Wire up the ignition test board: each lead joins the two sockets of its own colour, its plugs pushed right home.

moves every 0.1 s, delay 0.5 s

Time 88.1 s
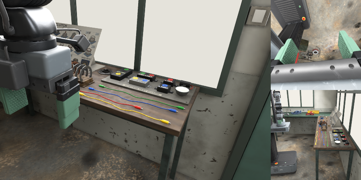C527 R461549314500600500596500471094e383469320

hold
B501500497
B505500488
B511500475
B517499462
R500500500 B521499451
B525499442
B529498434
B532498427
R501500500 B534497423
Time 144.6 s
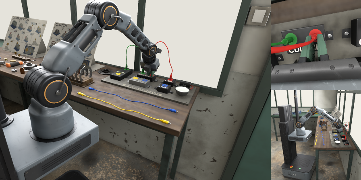C527 R528598505521587544590501456013e468516426

R497496494
R495490486499499500505
R493484478496497498500
R493481472492494497508
R493480468488491495500
R495482465486489495507
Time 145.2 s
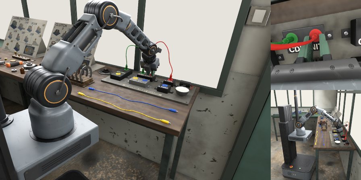C527 R528597505521587545590501456018e468516426

R498484464485489494500
R501486464485489494503
R502488464485489494500
R504491464485489494504
R506493463485489494500
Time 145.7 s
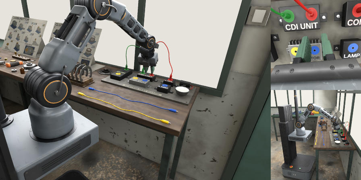C527 R524588491522591535594491466030e463507418

R507495464485488495503
R509496465485488494500
R510498465485489494500
R511499465485489494500
R512500467486489494500
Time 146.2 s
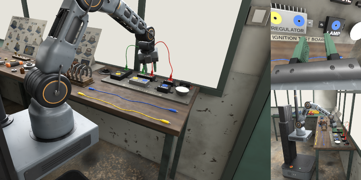C527 R524582472526595515596476490037e457501410

R512502468486489494500
R513504469485489494500
R514505470485489494500
R514506471486489494500
R513506473486489494500
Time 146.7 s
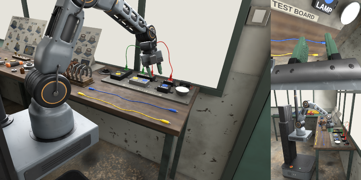C527 R528581454534594495593468518040e455498405

R514507475486489494500
R514508478486489494500
R513509479486489494500
R513509481486490494500
R513509483485490494500
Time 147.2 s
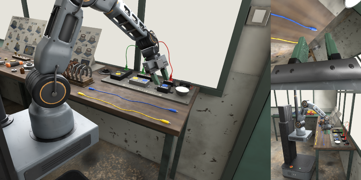C527 R534583437545587480583467545040e455498402

R512509486485489494500
R510509488486489494500
R509510491486489494500
R509510494486489493500
R507509497486489494500
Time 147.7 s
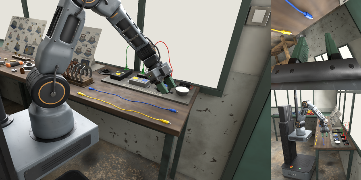C527 R541588426558575468569475568040e457499402

R506508500487489494500
R504506502489491495500
R502505502492494497500
R501502502496497498500
R500501501
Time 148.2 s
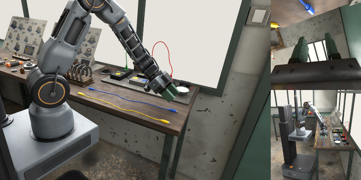C527 R546593420572559463552490585040e462501405

hold
hold
R500507500500500500484
R500514500
R500521501
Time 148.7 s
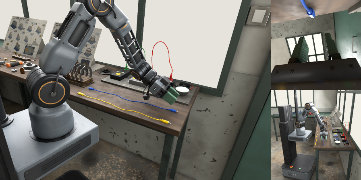C527 R547595421579550464541500591040e466504408

R500523501
R500520500
R500513500
R499506500
hold
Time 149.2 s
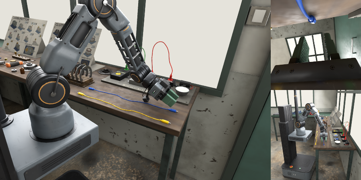C527 R547599421579549464541500591033e467506410

hold
R500500500500499500476
hold
hold
hold
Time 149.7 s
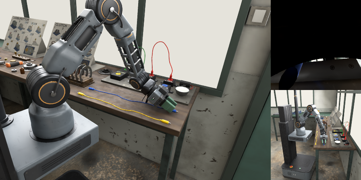C527 R547607421579549464541500591024e472510413

hold
hold
hold
hold
R498496501502503501500
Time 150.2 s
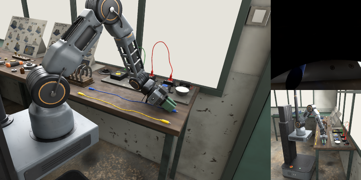C527 R547607421579549465540500591012e472510413

R495491503505505503500
R492487505509507504500
R491485507512509505500
R491485510514511506500
R492484512515512506500
R493485513515512506500
R493486514515511506500
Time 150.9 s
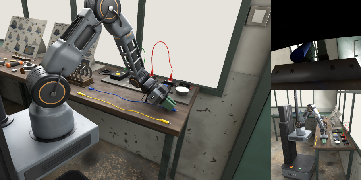C527 R546605422577552464544498590011e470509412

R494486515515511506500
R495487516514511506500
R496488517514512507500
R496489518515512507500
R497490518515511506500
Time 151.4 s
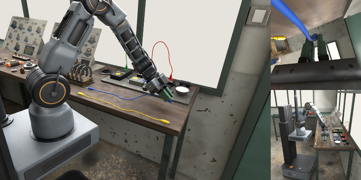C527 R542597427565567465561481577011e463503409

R498491518515511506500
R499492519514512506500
R499492519514512506500
R499494519515511506500
R499495519515511506500
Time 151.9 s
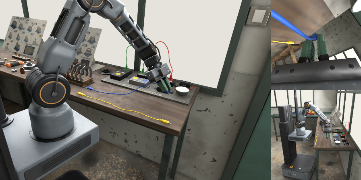C527 R540590436551582473578470556011e460501407

R500496519515511506500
R501497519515511506500
R502497518515511506500
R502498518514512506500
R501500517514512506500
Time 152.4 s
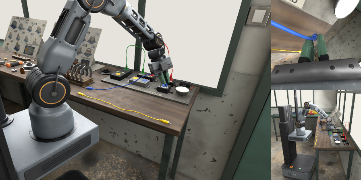C527 R539586446538592488590467529011e461501407

R501502517515511506500
R502502516515511506500
R503503514515511506500
R502505513515511506500
R502506512515511506500
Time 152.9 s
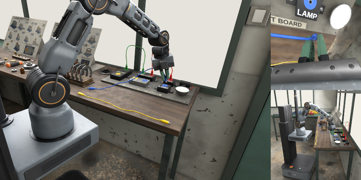C527 R540584456528596506596471501011e464503407

R502507511514511506500
R503508508514511506500
R502507506511509505500
R501506504508506503500
R500503502505503501500
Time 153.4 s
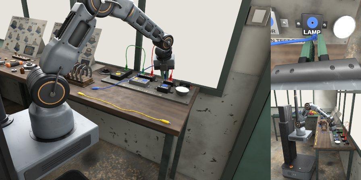C527 R541586464522594527596484475011e467505408

R500501500
R501499500500500500500
hold
R500500500
hold
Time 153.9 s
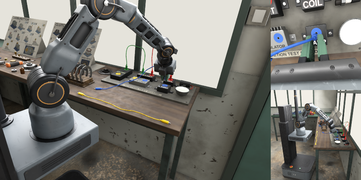C527 R543590468521588544590500457011e469506407

R500504500
R500509500
R499511500
R499510500
R500508500
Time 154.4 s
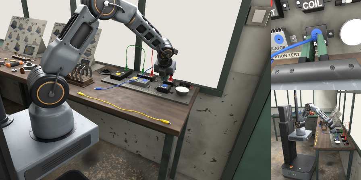C527 R543590469521587545590501456011e470506407

R500507500
R500506500
R500506500
R500508500
R499510499
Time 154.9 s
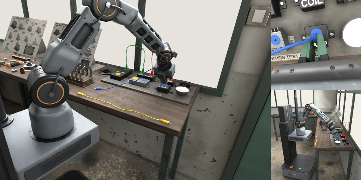C527 R543594469521587545590501456011e471507408

R499511499
R499514499
R499515499
R499515499
R499516499
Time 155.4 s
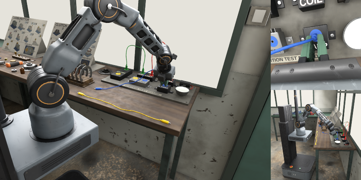C527 R543596469522586546590500456011e472508409

R499513499
R499505499
R499497499
R499496499
R499495499
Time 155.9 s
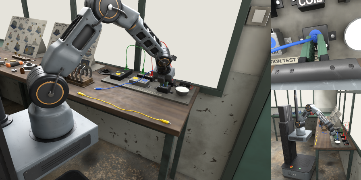C527 R543598469523585547590500456011e473508409

hold
hold
R499496499501500500510
R499496499501500500507
hold
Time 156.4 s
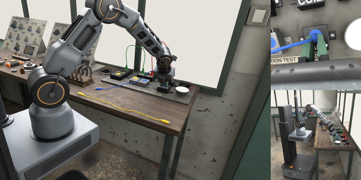C527 R543598469521587544590500456011e472509409

hold
hold
hold
hold
hold
hold
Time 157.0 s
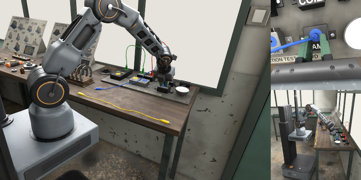C527 R543597469521587545590501456021e472508409

R499491498499501500504
R497482497499501501510
R492473495497503505500
R488469494494505509517
R483467493491507512500
R478468493489508513513
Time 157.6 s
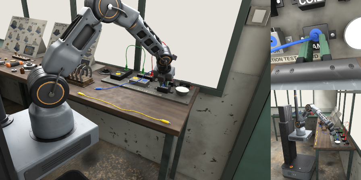C527 R543597468521587545590501456018e472508409

R473472493489509514500
R469476493489509514507
R466480494489509514500
R462484495489509514506
R459487495489508515500
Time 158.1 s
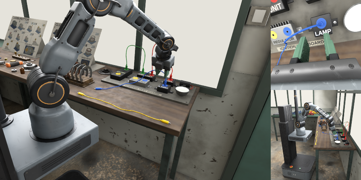C527 R536582466512593535585509448039e466504406

R458490495489508515500
R457493496489509515500
R455496496489509515500
R455499496489508515500
R455501497489508515500
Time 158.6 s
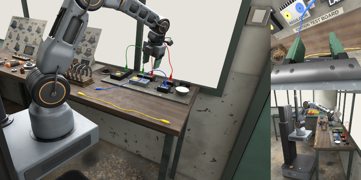C527 R519571463492598517572517432056e459500405

R456504498489509515500
R457505498490509515500
R460506497490508514500
R462508498489508514500
R465509499489509515500
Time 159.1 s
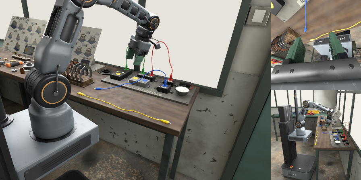C527 R496568461467594502555520419056e454498405

R469510499490509515500
R473510498490509514500
R477511499490509514500
R483511499490508514500
R488510499490508513500
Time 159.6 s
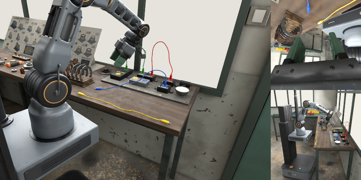C527 R475571461444582492536516408056e452498406

R493508499491507511500
R497506500494505508500
R500503500497503505500
hold
hold
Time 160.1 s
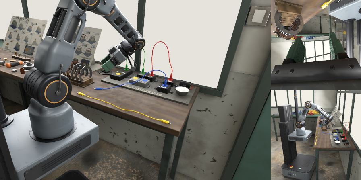C527 R463577461423563490518506402056e455500411

hold
R498505501500499500484
R495511503
R492519505500499501500
R490524506500498502500
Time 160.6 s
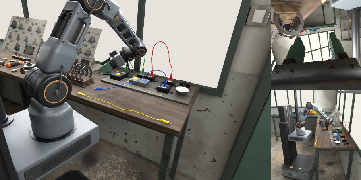C527 R462579461416554491511501401056e458503414

R489527507499498503500
R488527507499498503500
R491521505
R494514503
R497507501
hold
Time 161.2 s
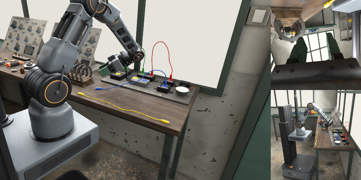C527 R459586463415552489513501401041e460506418

hold
hold
R501506501500500500484
R501514501
R501521501
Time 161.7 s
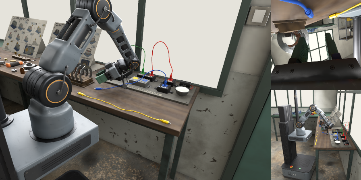C527 R455595465414550487515500401040e462511424

R500523501
R500519501
R500513500
R500507500
hold
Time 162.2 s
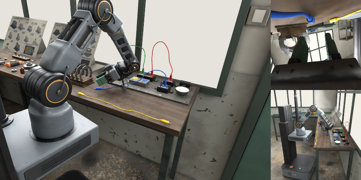C527 R455599466414550487515500401040e463512426

R500500500
R500499500500500500476
hold
R500500500
hold
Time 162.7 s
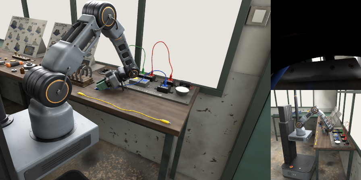C527 R455607466414550487515500401024e466517429

hold
hold
hold
hold
R501492500
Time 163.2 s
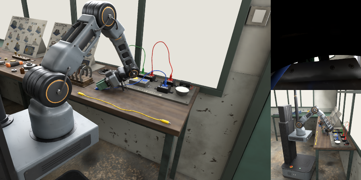C527 R455606466414550487515500401011e466517429

R502485500502500499500
R503483501507498495500
R503485502512497491500
R506487503515496489500
R511488504515496488500
R516489505515496488500
R520489506514496487500
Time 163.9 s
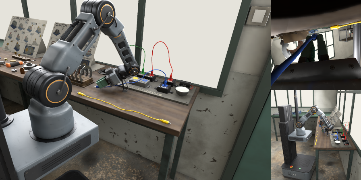C527 R456602466415551489515502401011e465515428

R523490506514495487500
R525491508514494487500
R528492508513494486500
R530492509513494486500
R532493509513494486500
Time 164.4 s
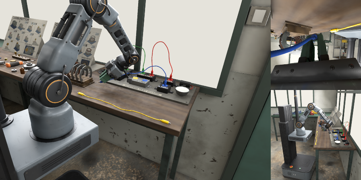C527 R461596468429570498525523406011e459506419

R533493510512494486500
R534494510511494485500
R534495510511493485500
R534496509511493484500
R533497509510493484500
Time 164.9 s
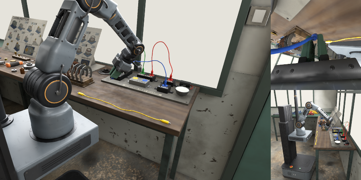C527 R476592471449585510542535416011e456502413

R531497509510493484500
R531498509509493484500
R529499508509493484500
R526500508508493483500
R523500507507493483500
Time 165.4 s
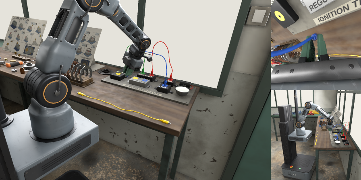C527 R494589476472593523562536430011e457501411

R520501507507493483500
R516502506507493483500
R512503505506493483500
R508503503505495486500
R505503502503496489500
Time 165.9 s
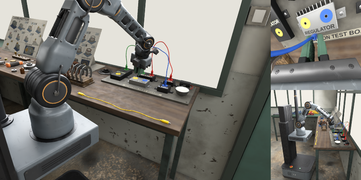C527 R509588479497594535579523444011e458501410

hold
hold
R500500500500500500500
hold
R499501500
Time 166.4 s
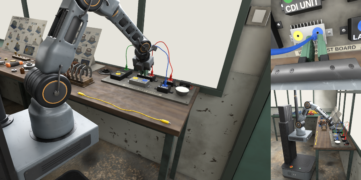C527 R516590482519588544589504455011e457501409

R500505500
R500509500
R500511500
R500511500
R500509500
R500507500
R500505500
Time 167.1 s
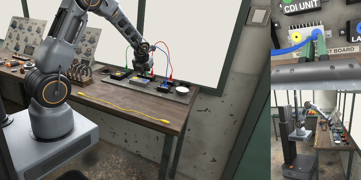C527 R517591482521587544590501456011e457501410

R500505500
R500508500500500500500
R500510500
R499511499
R500514500
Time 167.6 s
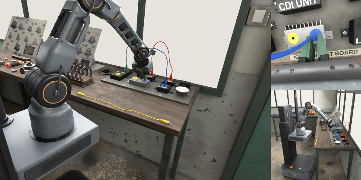C527 R516596482521587545590501456011e459502411

R500515500
R499516499
R499516499
R499514499
R499506499
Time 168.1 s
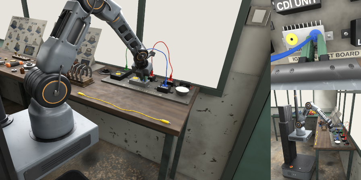C527 R517598482522586546590500456011e459503412

R499499499
R499497499
hold
hold
hold
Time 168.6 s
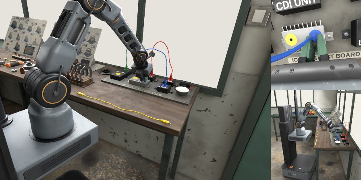C527 R517598482523586546590500456011e460503413

R500497499500500500510
R500497499500500500507
hold
hold
hold
hold
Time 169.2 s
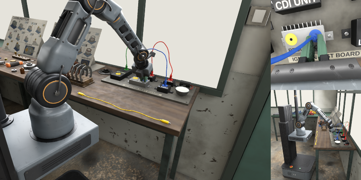C527 R517598482521587544590501456011e460503412

hold
hold
R499492499
R497482497500500501505
R494471495499503504500
R492465492496506508509
